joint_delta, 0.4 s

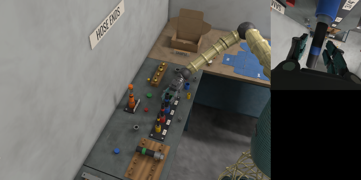R joints 96 74 52 109 12 -32 -124, 680 -288 126, 36 89 -26, -93 38 0, 55. Torso joints 712. Base. Camera 555 838 1388, 20 -66 -72, -97 -25 -4

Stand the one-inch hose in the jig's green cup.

R620548445523388473655504 B500500500
